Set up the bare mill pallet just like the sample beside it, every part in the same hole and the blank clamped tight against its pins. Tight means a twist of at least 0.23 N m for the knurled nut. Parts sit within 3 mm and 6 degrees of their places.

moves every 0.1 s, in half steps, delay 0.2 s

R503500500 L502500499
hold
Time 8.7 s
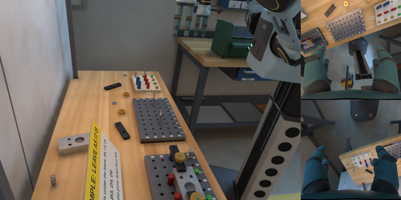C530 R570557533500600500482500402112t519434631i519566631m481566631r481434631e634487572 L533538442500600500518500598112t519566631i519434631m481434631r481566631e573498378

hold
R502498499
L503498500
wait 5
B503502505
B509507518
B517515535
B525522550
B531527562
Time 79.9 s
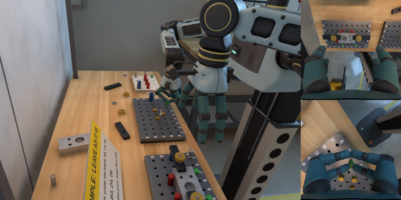C530 R534620458506599513590500457000t519493608i519507608m481511609r481489609e534559527 L536569350500600500481500598112t519566631i519434631m481434631r481566631e604521315

Rt500501500i500498499m500494497r500505497
Rt500499500i500500501m500497498r500503498
hold
hold
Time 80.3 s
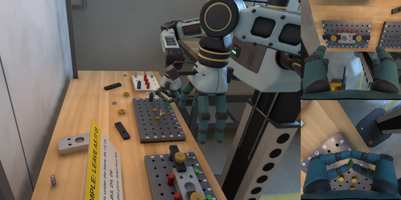C530 R534620458506599513590500457000t519492608i519507608m481511610r481489609e534559527 L536569350500600500481500598112t519566631i519434631m481434631r481566631e604521315

hold
R500502503t500502499i500497498m500494496r500506496
R498506501t500503498i500496496m500492495r500507495
R499508498
R499508498t500500501i500501500m500497498r500503498
R500508497t500500501
R500506497
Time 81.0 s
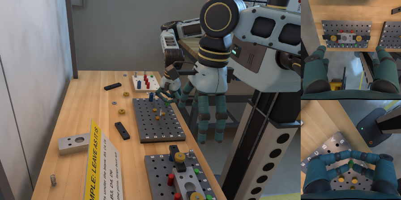C530 R533621457506599513590500457000t519493608i519506607m481511610r481489609e534559526 L536569350500600500481500598112t519566631i519434631m481434631r481566631e604521315

R500506500
R501506502t500502498i500497498m500494496r500505496
Rt500503498i500495497m500492495r500507495
hold
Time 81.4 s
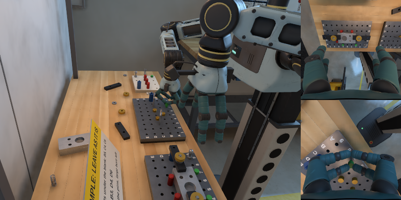C530 R533622457506599513590500457000t519493608i519507608m481511610r481489609e534559526 L536569350500600500481500598112t519566631i519434631m481434631r481566631e604521315

Rt500499500i500500501m500497498r500503498
Ri500501500
hold
hold
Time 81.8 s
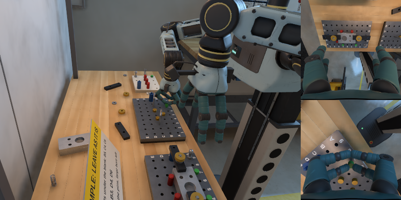C530 R533623457506599513590500457000t519493608i519507608m481511609r481489609e534560526 L536569350500600500481500598112t519566631i519434631m481434631r481566631e604521315

R501504502t500502499i500497498m500495496r500505496
R501508502t500503498i500495497m500493495r500507495
R501510502
R503508503t500501500i500499499m500495497r500505497
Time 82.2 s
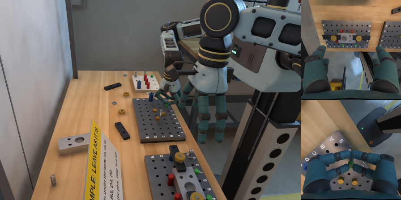C530 R533623457506599513590500457000t519493608i519506607m481511609r481489609e534560526 L536569350500600500481500598112t519566631i519434631m481434631r481566631e604521315

R503506503t500498500i500502500m500497497r500503497
Rt500494501i500507501m500502499r500498499
R500502503t500491501i500510502m500505500r500495500
Rt500492501m500506500r500494500
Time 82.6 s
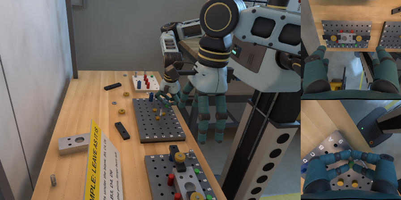C530 R533625457506599513590500457001t519491608i519508607m481511609r481489609e534560526 L536569350500600500481500598112t519566631i519434631m481434631r481566631e604521315

hold
R501500502m500502500
hold
hold
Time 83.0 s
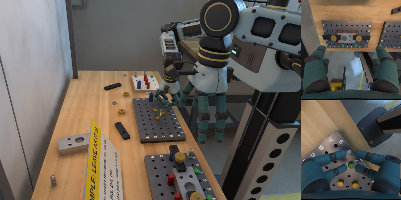C530 R533625457506599513590500457017t519483609i519516609m481517609r481483609e534560526 L536569350500600500481500598112t519566631i519434631m481434631r481566631e604521315

R503488500
R503476503t500498500i500502500m500502500r500498500
R499458514
R496450532i500502500
R489456567e524464561
